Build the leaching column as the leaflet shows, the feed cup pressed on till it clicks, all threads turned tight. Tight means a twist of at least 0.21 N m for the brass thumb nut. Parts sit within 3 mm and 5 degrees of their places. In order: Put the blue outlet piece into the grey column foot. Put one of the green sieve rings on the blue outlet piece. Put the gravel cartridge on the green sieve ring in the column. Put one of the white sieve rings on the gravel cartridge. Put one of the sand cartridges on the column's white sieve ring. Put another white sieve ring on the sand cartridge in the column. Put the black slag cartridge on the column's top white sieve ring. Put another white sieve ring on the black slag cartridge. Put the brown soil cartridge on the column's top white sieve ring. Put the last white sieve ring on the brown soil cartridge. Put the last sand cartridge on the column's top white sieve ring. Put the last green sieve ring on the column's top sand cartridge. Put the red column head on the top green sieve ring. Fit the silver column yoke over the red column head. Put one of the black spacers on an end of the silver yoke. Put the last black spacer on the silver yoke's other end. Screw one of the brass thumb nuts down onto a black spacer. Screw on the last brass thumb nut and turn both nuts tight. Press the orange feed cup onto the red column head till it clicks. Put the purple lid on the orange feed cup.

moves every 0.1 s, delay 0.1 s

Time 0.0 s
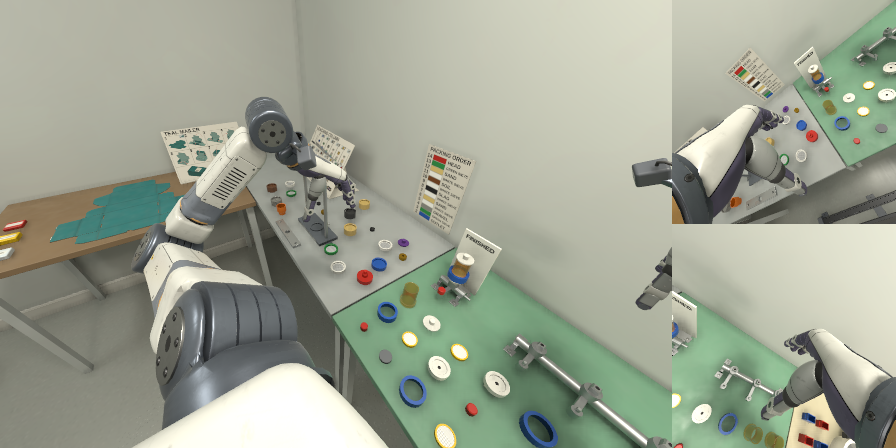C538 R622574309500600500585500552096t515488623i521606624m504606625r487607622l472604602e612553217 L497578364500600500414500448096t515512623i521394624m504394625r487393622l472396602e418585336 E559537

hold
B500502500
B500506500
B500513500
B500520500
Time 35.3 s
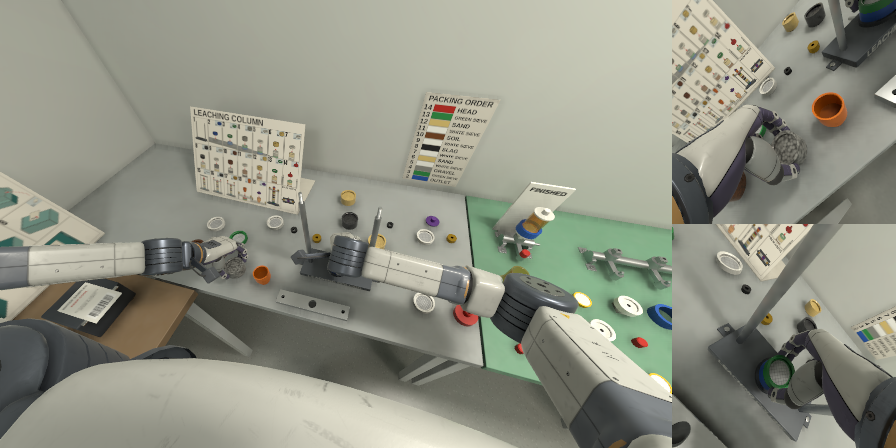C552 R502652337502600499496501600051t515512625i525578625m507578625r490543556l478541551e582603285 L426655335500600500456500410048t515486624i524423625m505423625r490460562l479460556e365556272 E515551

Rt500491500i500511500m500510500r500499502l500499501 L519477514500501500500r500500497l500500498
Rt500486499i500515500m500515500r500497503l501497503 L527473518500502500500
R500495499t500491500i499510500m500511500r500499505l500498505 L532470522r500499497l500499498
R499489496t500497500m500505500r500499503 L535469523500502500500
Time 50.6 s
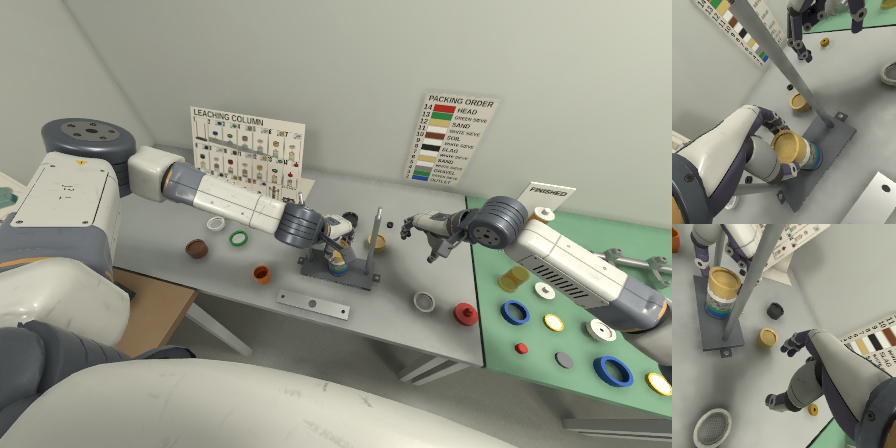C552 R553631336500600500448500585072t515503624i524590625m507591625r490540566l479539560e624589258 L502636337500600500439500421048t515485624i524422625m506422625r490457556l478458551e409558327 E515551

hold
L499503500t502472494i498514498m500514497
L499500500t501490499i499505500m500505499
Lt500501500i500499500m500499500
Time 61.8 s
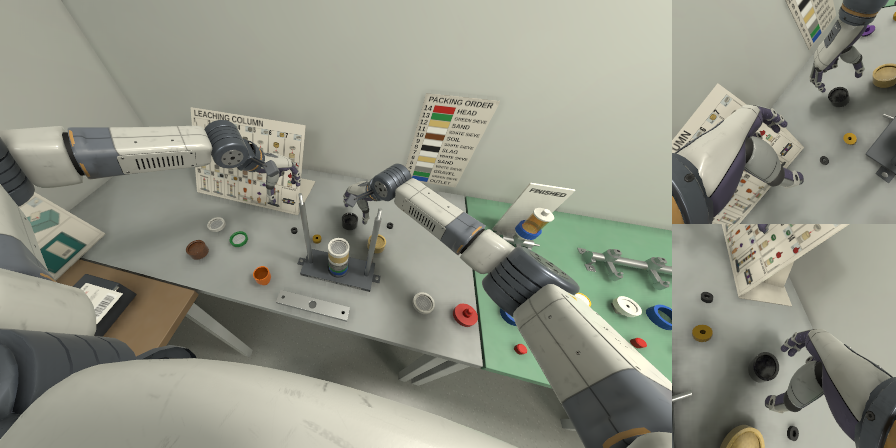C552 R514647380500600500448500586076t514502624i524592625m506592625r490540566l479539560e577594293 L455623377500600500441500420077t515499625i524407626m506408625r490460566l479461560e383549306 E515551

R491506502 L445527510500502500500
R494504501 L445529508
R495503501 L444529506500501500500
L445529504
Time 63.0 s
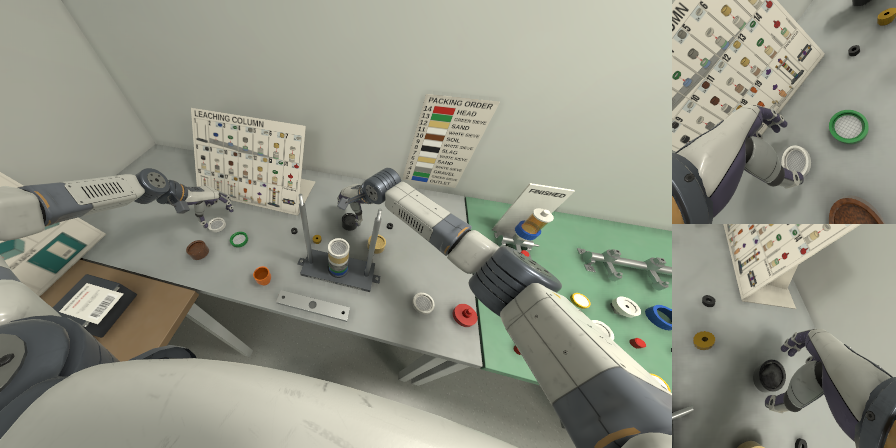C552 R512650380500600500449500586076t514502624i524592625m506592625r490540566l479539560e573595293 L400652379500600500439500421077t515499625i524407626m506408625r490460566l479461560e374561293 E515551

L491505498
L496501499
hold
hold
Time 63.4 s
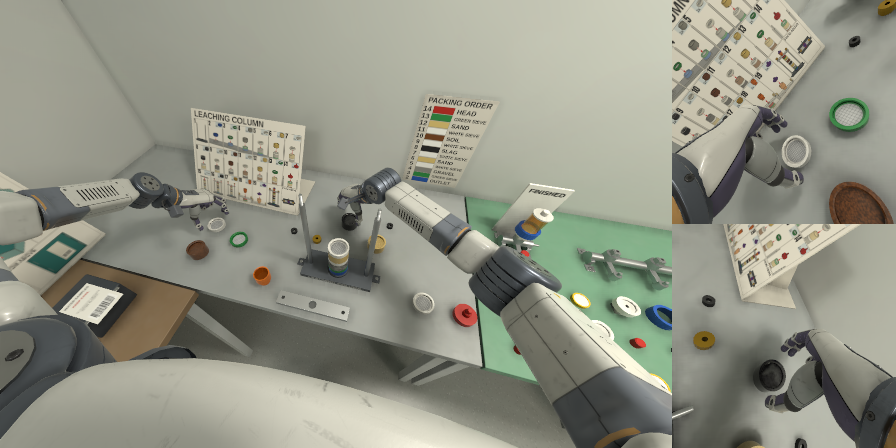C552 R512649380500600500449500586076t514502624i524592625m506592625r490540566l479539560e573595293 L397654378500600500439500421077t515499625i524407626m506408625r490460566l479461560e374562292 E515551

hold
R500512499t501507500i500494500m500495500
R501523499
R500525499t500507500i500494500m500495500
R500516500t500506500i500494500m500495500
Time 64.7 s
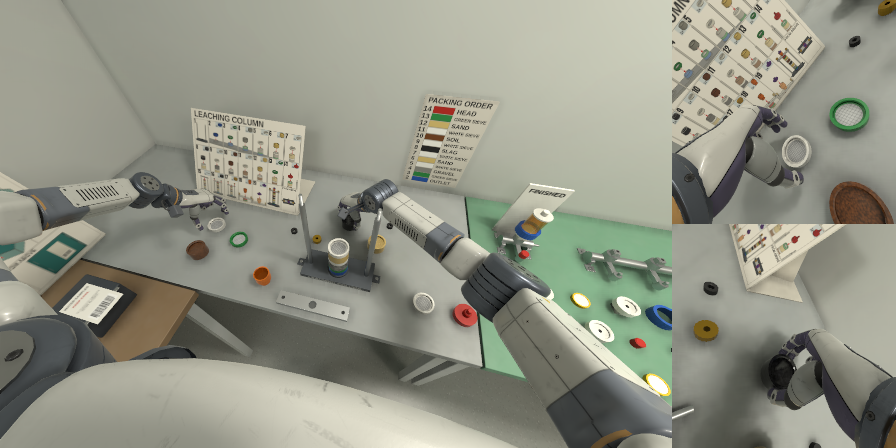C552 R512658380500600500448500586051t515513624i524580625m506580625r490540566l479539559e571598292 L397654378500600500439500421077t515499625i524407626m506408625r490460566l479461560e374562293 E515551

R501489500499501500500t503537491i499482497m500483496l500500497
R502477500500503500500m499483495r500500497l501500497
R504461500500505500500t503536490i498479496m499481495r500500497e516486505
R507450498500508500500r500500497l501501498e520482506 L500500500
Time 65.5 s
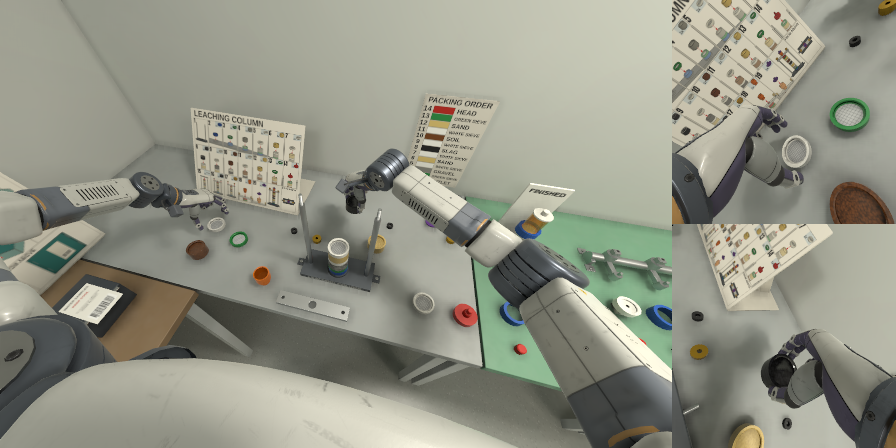C552 R514626374500600500464500593048t515515625i524579626m506578625r491541558l479540553e582589294 L397653378500600500439500421077t515499625i524407626m506408625r490460566l479461560e374562292 E515551

R482461460499508500500
R478471454500508500500r499501498l500501499e504497500
R476484448500510500500
R477496445499511500500
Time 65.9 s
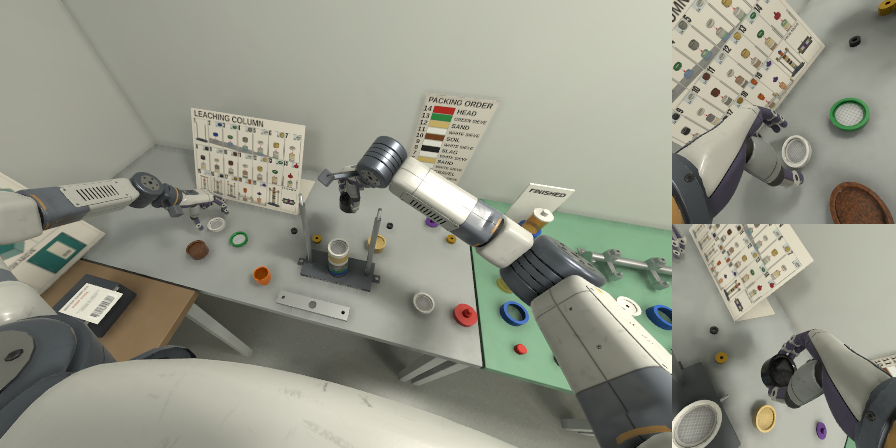C552 R506616356500600501476499597048t515515625i524579626m506578625r490542557l478541552e584588294 L397654378500600500439500421077t515499625i524407626m506408625r490460566l479461560e374562293 E515551

R482507447499510500500r500501499l500501499
R487512451499507500500
R493513462499504500500
R497509474499502500500
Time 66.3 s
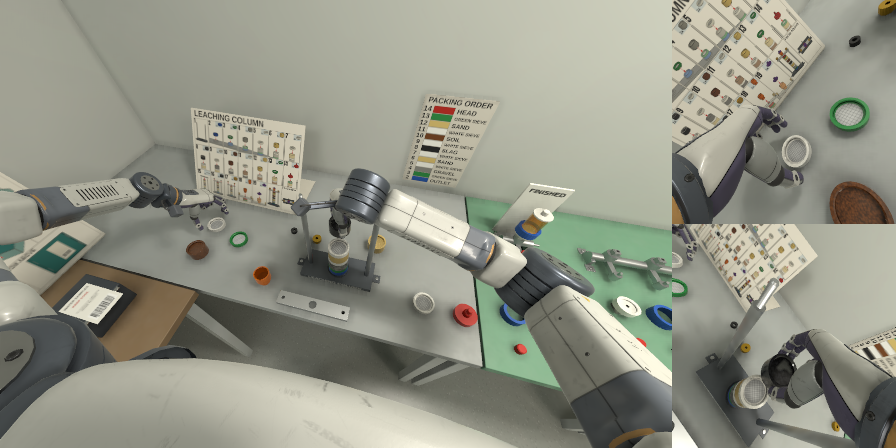C552 R502620339500600500485499599048t515515625i524579626m506578625r490542556l478542551e583595291 L397653378500600500439500421077t515499625i524407626m506408625r490460566l479461560e374562293 E515551

R498506485e501503498
R499503492
hold
R500500499
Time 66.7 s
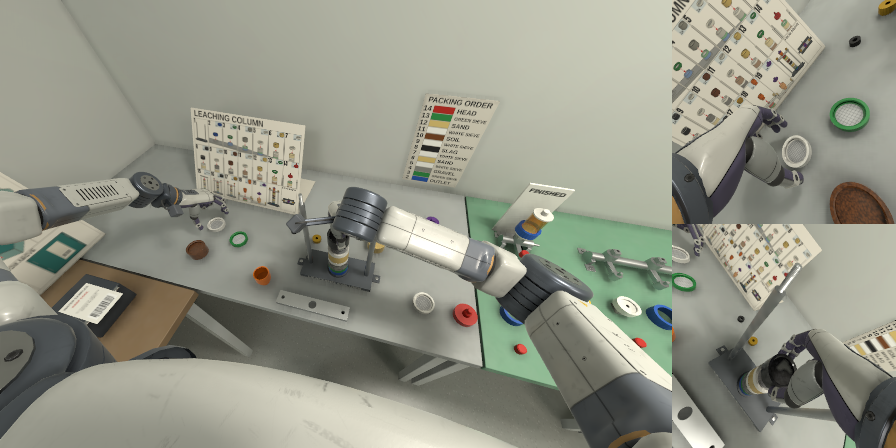C552 R502621336500600500485500599048t515515625i524579626m506578625r490542556l478542551e583596290 L397653378500600500439500421077t515499625i524407626m506408625r490460566l479461560e374562292 E515551

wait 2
R500507500 L500510500t500496500i500504500m500505500
R500513500 L500518499
R500515500 L500520499t500496500i500504500m500505500
R500510500 L500513500t500496500i500504500m500505500
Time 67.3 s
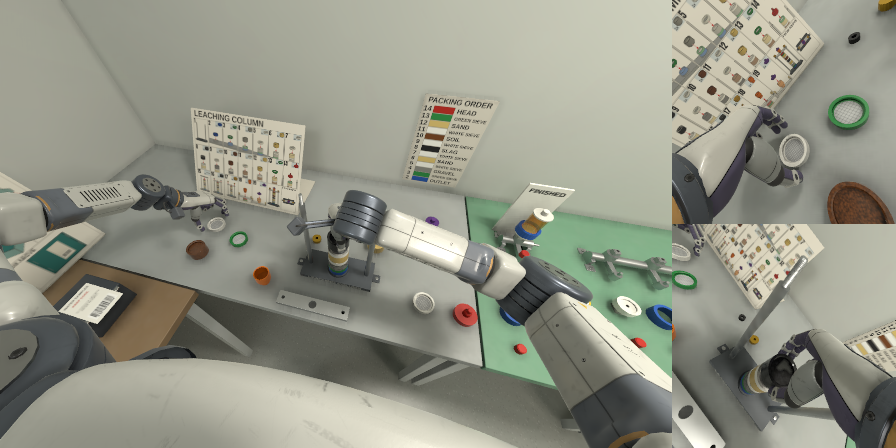C552 R502625336500600500485500599048t515515625i524579626m506578625r490542556l478542551e583597289 L397658378500600500439500421069t515495625i524411626m506413626r490460566l479461560e375564294 E515551

R500509499 L500507500i500504500m501505500
R500510499 L500503500t500496500i500504500m501505500
R500509499 Lt500496500i500504500m500505500
Li500504500m500505500
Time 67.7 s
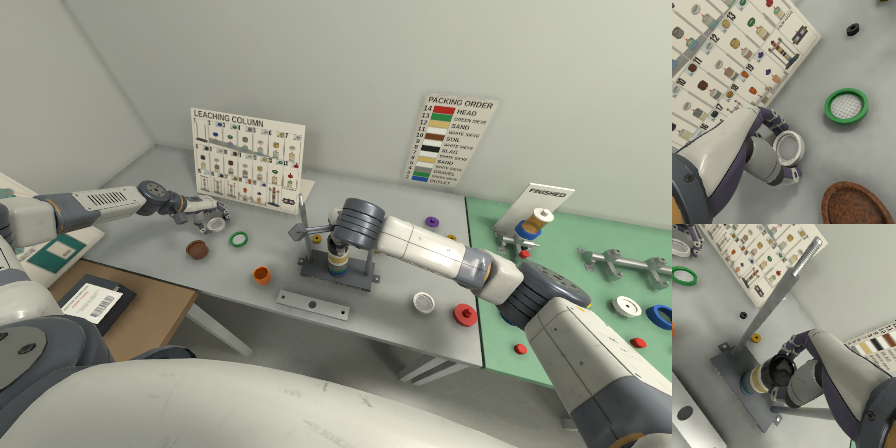C552 R501627337499600500485499599048t515515624i524579625m506578625r490542556l478542551e583599288 L397660378500600500439500421059t515491625i524416626m507419626r490460566l479461560e376565295 E515551

L500501501t500496500i500504500m500505500
Lt500496500i500505500m500505500
Lt500501500i500505500m500501500
Li500505500
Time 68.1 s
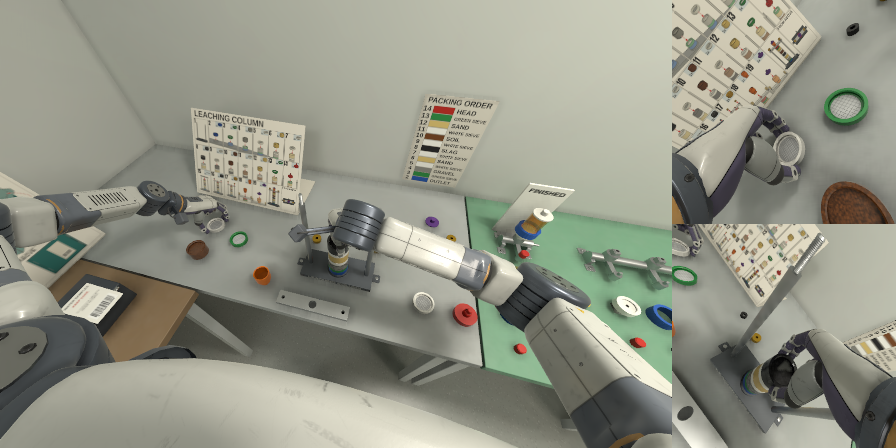C552 R501627336499600500485500599048t515515624i524579625m506578625r490542556l478542551e583599288 L397660378500600500439500421053t515489625i524421626m506422626r490460566l479461560e376565295 E515551

Li500506500
Lt500499500i500501500m500501500
Lt501484499i499505499m500507498r500500499l500500499
L500501501t502470495i499511497m499513496r500500497l500500497
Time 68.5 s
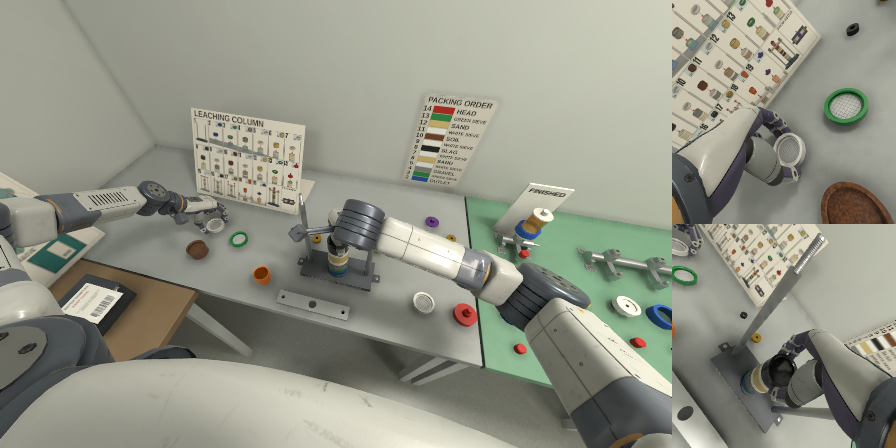C552 R501627337499600500485500599048t515515624i524579625m506578625r490542556l478542551e583599288 L397660378500600500439500421053t515491625i524424626m506423626r490460566l479461560e376565295 E515551

Lt503462491i498517496m499517494
Lt503464491i498518496r500500497l501500497
Lt503463490i498520495m500519494r500500497l501499497
Li498520496
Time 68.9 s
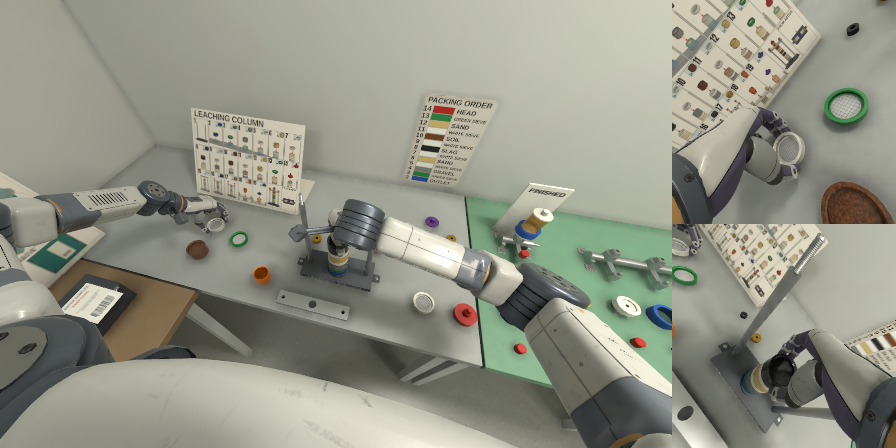C552 R501627337499600500485500599048t515515624i524579625m506578625r490542556l478542551e583599288 L397660379500600500439500421048t515487624i524424625m506424625r490460562l479461556e376565295 E515551

Lr500500497l500500498
R500504500t501519497i498490499m501491499 L500498501r500499497l500500498
R500502500t500501500i500499500m500499500 L502492501
R500500500t500498500i500502500m500502500 L508484501r500499498l500499498
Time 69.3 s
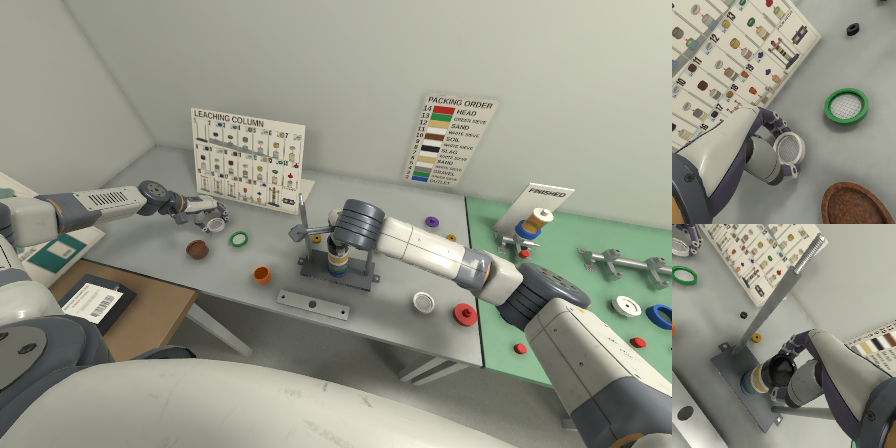C552 R502627336500600500485500599050t515514625i524579626m506579625r490542556l478542551e583598288 L398659379500600500439500421048t515487624i525425626m506425625r490459558l479460553e375565295 E515551

R500500500t500496500i500504500m500504500 L519477500e496483497
Rt500490500i500510500m500510500r500499502l500499501 L531472499
Rt500484499i500514500m500515500r500497503l501497503 L541467499r500499499l500499499
R500494498t500490500i500509500m500509500r500498506l501498505 L547465499499500500500
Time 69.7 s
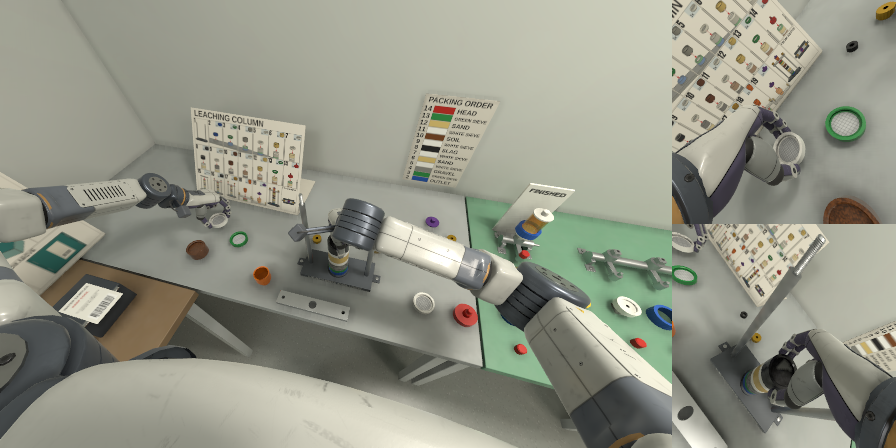C552 R502627336500600500485500599070t515504625i524589626m506589625r490541558l478540552e583598288 L408649378500600500439500421048t515487624i525425626m506425625r490459557l478459552e374559293 E515551

R500484496t500496500 L548465499
R498474486t500501500r500500503l500500502 L550466498t502463490r499499499
R497471471t500502500r500500502l500500502 L550467498
R498476457r500500502e501495503 L551468498
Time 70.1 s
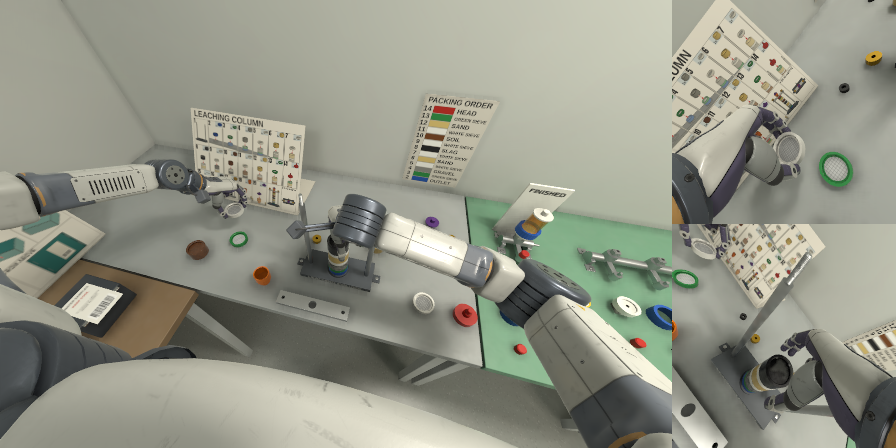C552 R501619331500600500485500599077t515501624i524593626m506593625r490540562l478539556e583597289 L427636378500600500439500421048t514487624i525425626m506425625r490457556l478458551e375554294 E515551

R504489450r500500502e507496499 L552470497
R513506452r500500502l501500502e516503491 L553472496
R522521460500501500500r500500502e525512480 L554474495e515488520
R531533470e535515470 L555476493e517487521
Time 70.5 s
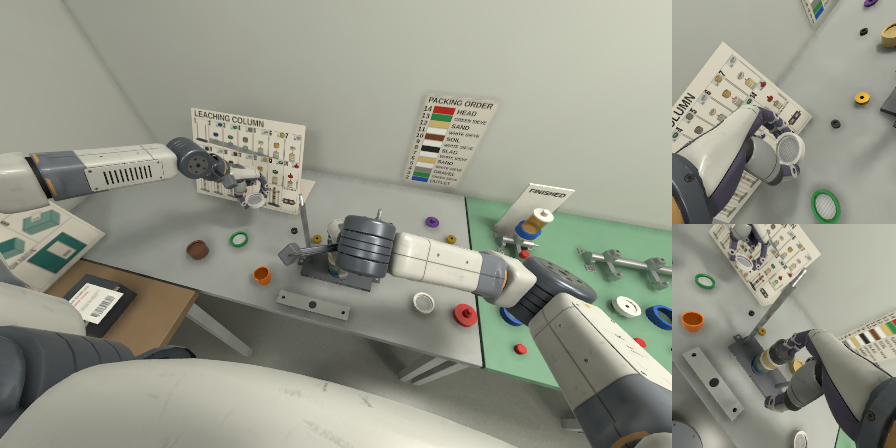C552 R505619313500600501485499599077t515501624i524593626m506593625r490540565l479539559e588598286 L447625376500600500439500421048t514487624i525425626m506425625r490457556l478458551e379550301 E515551

R537540480l500500501e543513463 L556478491
R541544487e547509458 L556480488
R542544493e546504456 L555481485
R544541498e544497456 L554482482
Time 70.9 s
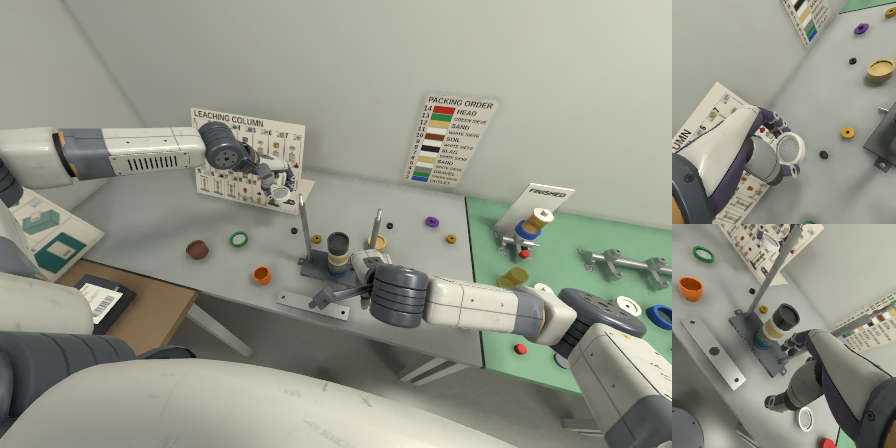C552 R520635307500600500486499599077t515501624i524593626m506593625r490540566l479539560e605601271 L469617372500600500439500421048t514487624i525425626m506424625r490457556l478458551e387546310 E515551

R547537502 L553482480
R552531504 L552484476
R556525507 L551486472
R556518507 L547492465e528492519
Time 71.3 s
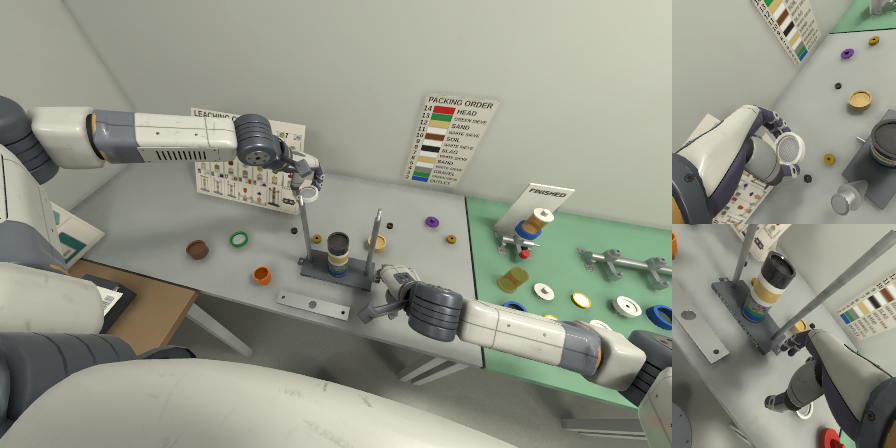C552 R539647309500600500486500599077t515501624i524593626m506593625r490540566l479539560e621597254 L489610363500600500439500421048t514487624i525425626m506424625r490457556l478458551e397543318 E515551

R552515505 L541498459t504463490i497520495m500518495
R543512502e521478473 L530506454
R531509500 L519512453500500500500
R518506500 L508516460
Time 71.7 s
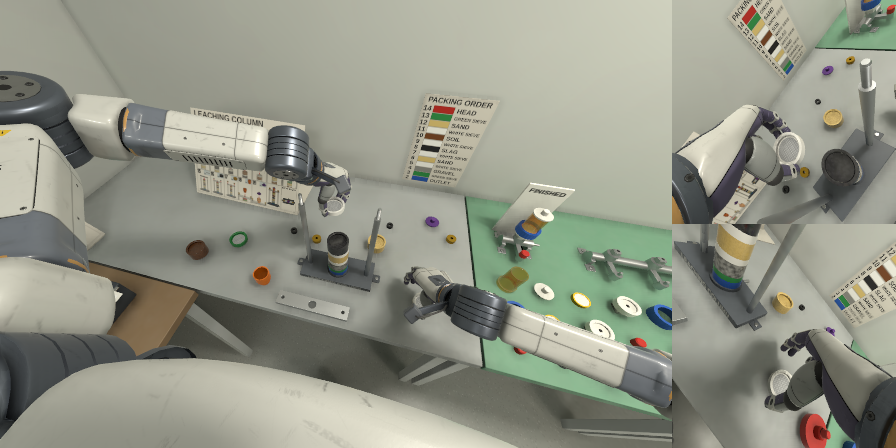C552 R556652310500600500486500599077t515501624i524593626m506593625r490540566l479539560e630588243 L501611346500600500439500421048t515487624i524425626m506424625r490457556l478458551e405542324 E515551

R510504500 L502515470
R504502500 L499511481
L499507490
R501500500 L499503495
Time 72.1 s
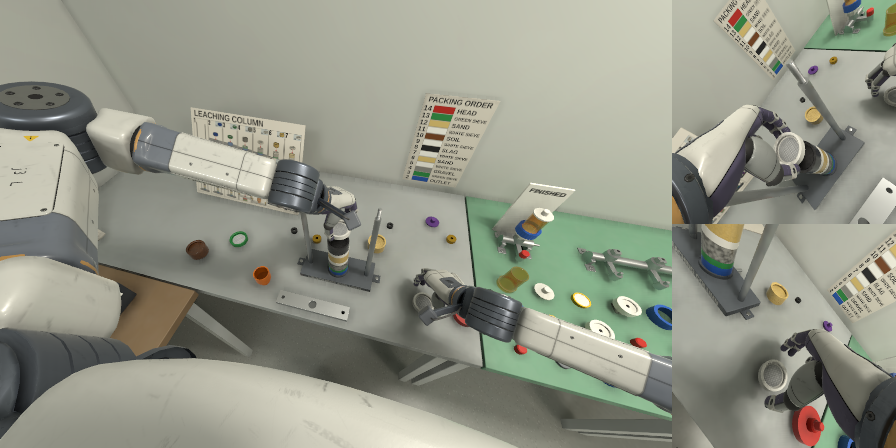C552 R559653310500600500486500599077t515501624i524593626m506593625r490540566l479539560e632587240 L502616338500600500439500421048t515487624i524425626m506424625r490457556l478458551e407546324 E515551

L499501498
hold
hold
hold
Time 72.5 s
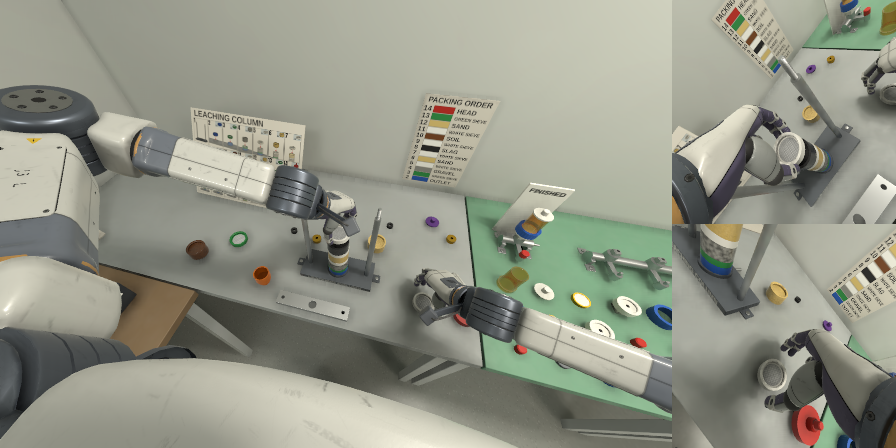C552 R559653310500600500486500599077t515501624i524593626m506593625r490540566l479539560e632587240 L502616337500600500439500421048t515487624i524425626m506424625r490457556l478458551e406546324 E515551

L500507500501500501500e505501502
L500514499502500502500e507504504
L500515499
L500510500
L500507500
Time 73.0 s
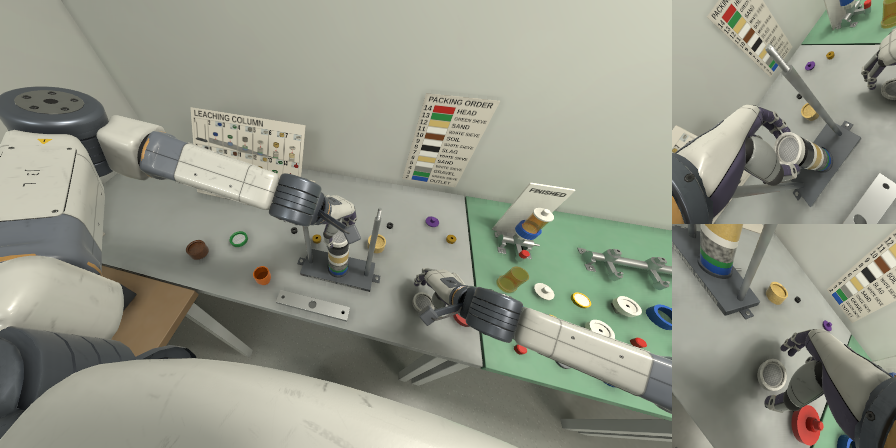C552 R559653310500600500486499599077t515501624i524593626m506593625r490540566l479539560e631587240 L502621337498600502439500421048t515487624i524425626m506424625r490457556l478458551e408548325 E515551

L501506500
L501504500
hold
hold
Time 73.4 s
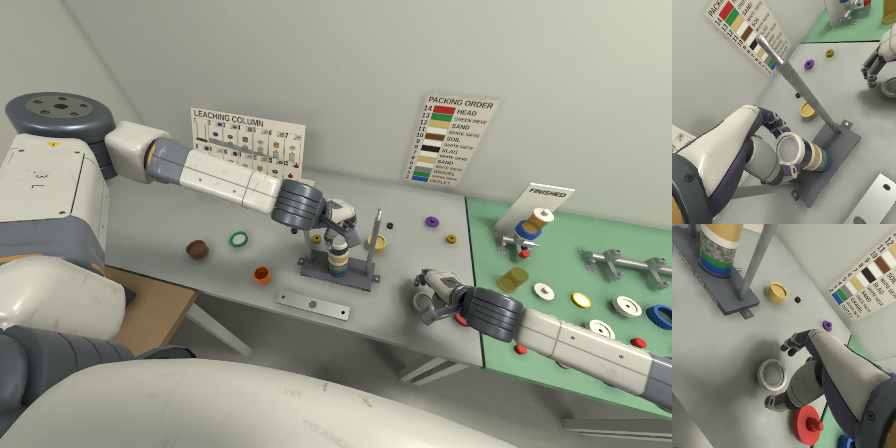C552 R559653310500600500486499599077t515501624i524593626m506593625r490540566l479539560e632587240 L502622337498600502439500421048t515487624i524425626m506424625r490457556l478458551e409548326 E515551

Lt503472494i498515497m500514496
L500500500t501490499i499505499m500505499
Lt500501500i500499500m500499500
Lt500503500i500497500m500497500
L500499500t500504500i500495500m500495500
L500498501t500513499i500483499m500483499r500500503l500501501
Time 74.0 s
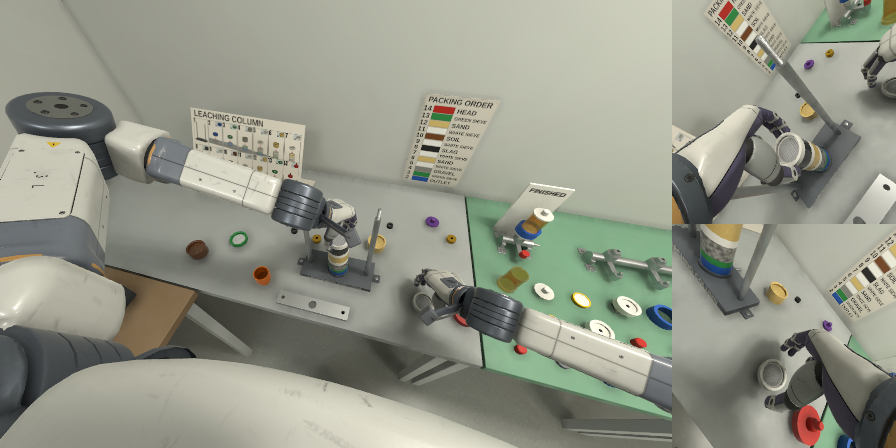C552 R559653310500600500486500599077t515501624i524593626m506593625r490540566l479539560e632587240 L502622337498600501439500421057t515492624i524420626m506420625r490457556l478458551e409548326 E515551

L501492503500498500500t500511500i500485500m500485500r500501504l501502505
L501486508500497500500t500506500i500490500m500490500r500502507l500501504
L503479519500494500500i499498500m500498500r500501504l500501503
L503474532500492500500t500498500r500499503l500500502e503482500
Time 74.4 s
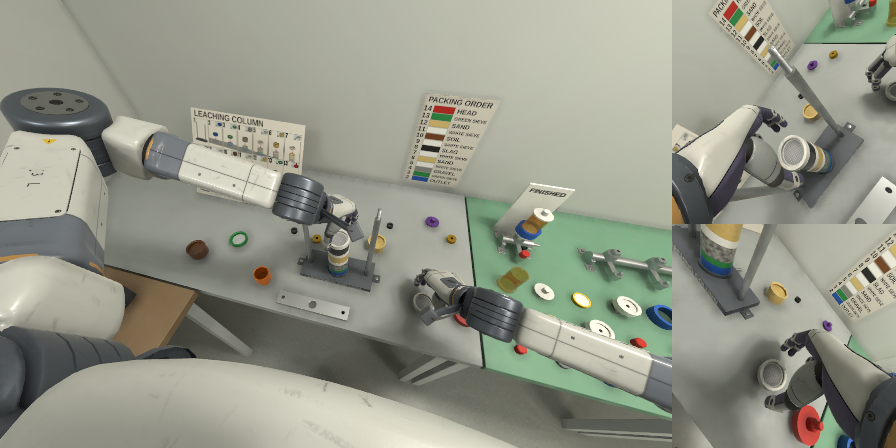C552 R559653310500600500486499599077t515501624i524593626m506593625r490540566l479539560e632587240 L503616342498600501443500418079t514501624i524407625m506407625r490459562l478460556e409546326 E515551

L498473544500490500500r500500502e502482499
L489475550500489500500r500500502l501500502e496485496
L475484548500488499500e484493491
L462494541500489499500r500500502l501500502
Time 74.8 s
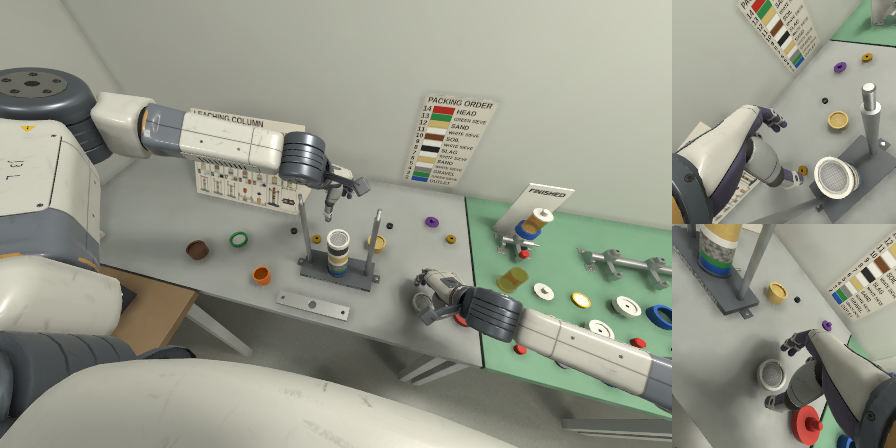C552 R559654310500600500486499599077t515501624i524593626m506593625r490540566l479539560e631587240 L499609357498600501454500411077t515499624i523407625m506407625r490459564l478460558e407541324 E515551

L451505532500489500500
L446511524500490500500r500501501
L443517516500491500500l500501501e463510475
L442520510500493500500e465510473
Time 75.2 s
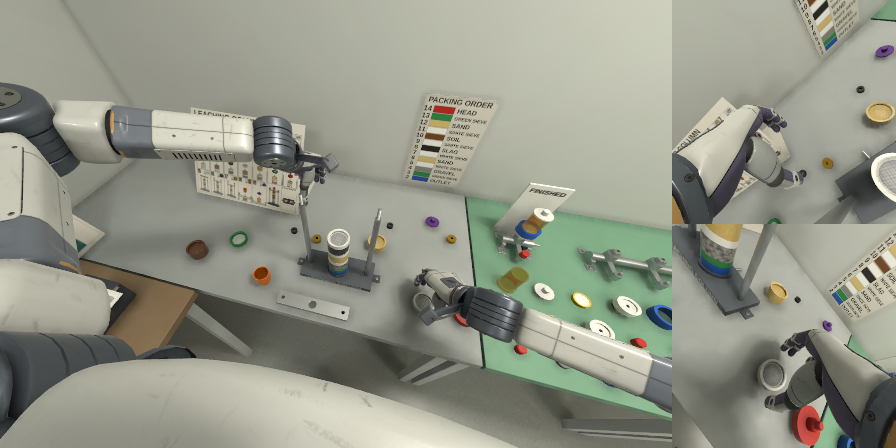C552 R559653310500600500486499599077t515501624i524593626m506593625r490540566l479539560e632587240 L476613368499600500468500405077t515499624i523407625m506407625r490460566l479461559e395544317 E515551

L442522505500493500500e465511470
L442523502500494500500e465513467
L443523499500494500500e468513466
L443524496500494500500e471512465
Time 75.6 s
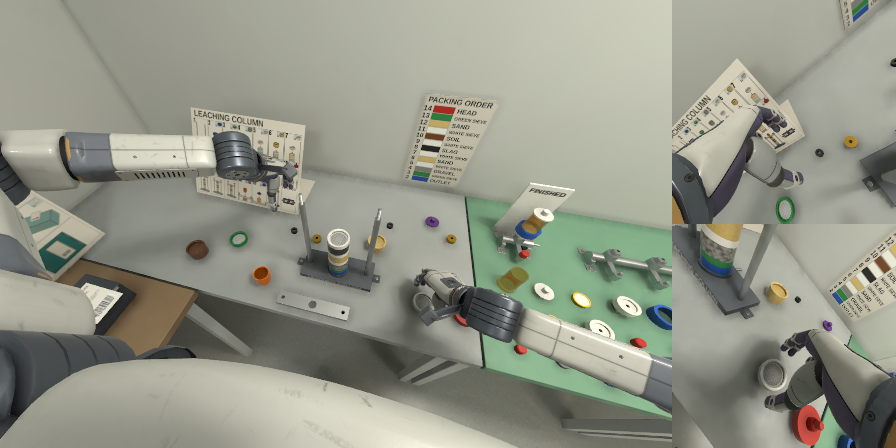C552 R559653310500600500486499599077t515501624i524593626m506593625r490540566l479539560e632587240 L457620369499600500475500403077t515499624i523407625m506407625r490460566l478461560e382549304 E515551

L444525492500495500500e472512463
L444525490500495500500e475511462
L444525488500496500500e477509461
L445525486500496500500
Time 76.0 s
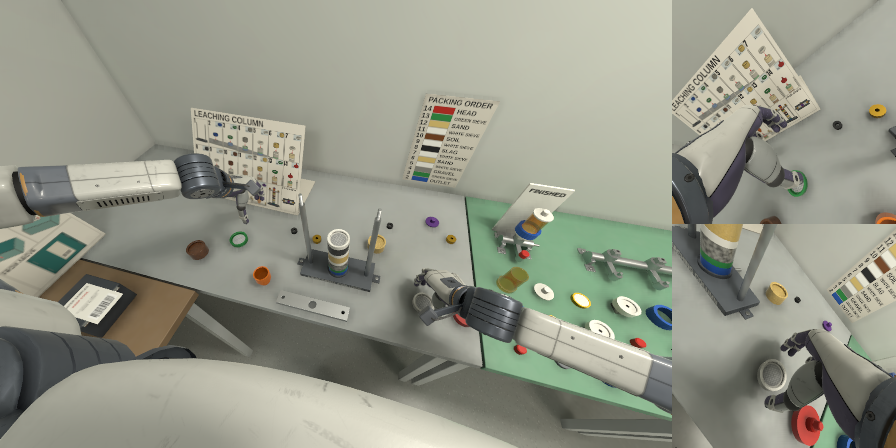C552 R559654310500600501486499599077t515501624i524593626m506593625r490540566l479539560e632587240 L432632365499600500482500402077t515499624i523407625m506407625r490460566l478461560e372553290 E515551

L445525483500496500500
L446524482501496500500
L447524481500496500500
L447524481500495500500
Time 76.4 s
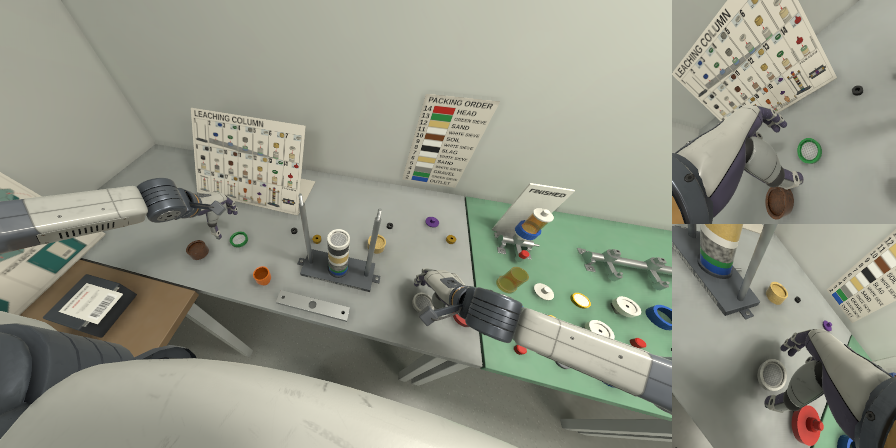C552 R559654310500600500486499599077t515501624i524593626m506593625r490540566l479539560e632587240 L414640359499600500486500401077t515499624i523407625m506407625r490460566l478461560e366555275 E515551

L449523483500495500500
L453521484500495500500
L464515488
L475510492500497500500
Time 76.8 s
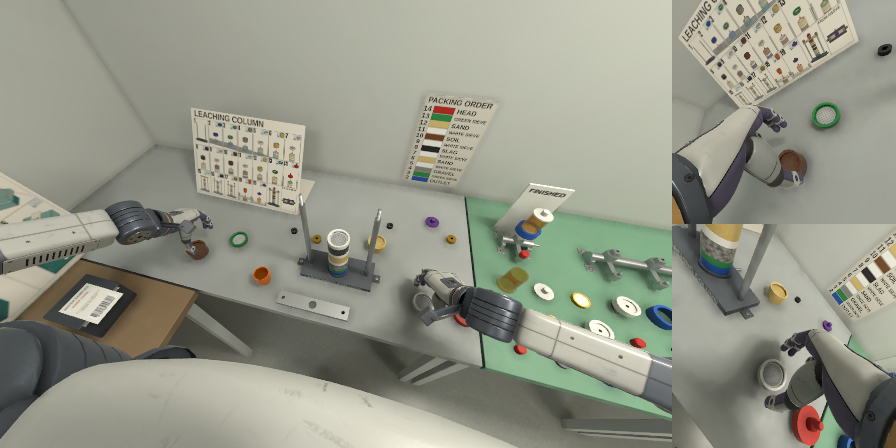C552 R559654310500600500486499599077t515501624i524593626m506593625r490540566l479539560e632587240 L395648352500600500493500400077t515499624i523407625m506407625r490460566l478461560e363555265 E515551

L485506497
L492503499
L496501500
hold
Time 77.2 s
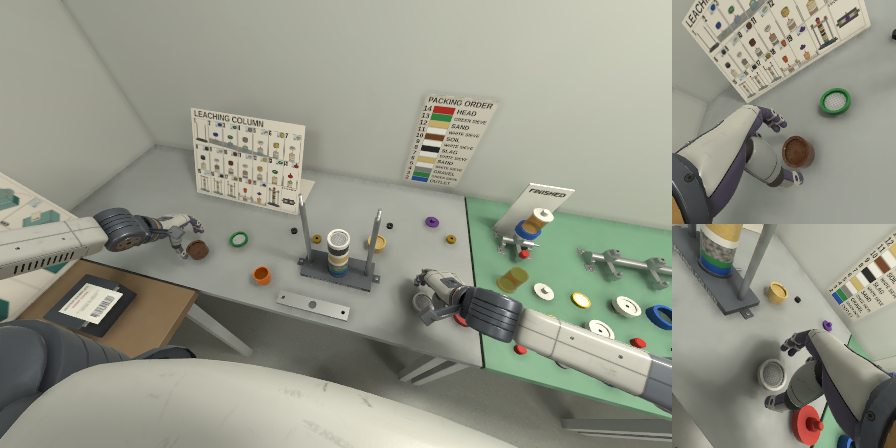C552 R559654310500600500486500599077t515501624i524593626m506593625r490540566l479539560e632587240 L392649352500600500494500400077t515499624i523407625m506407625r490460566l478461560e363555264 E515551

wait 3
L501500500
L501500499
hold
hold
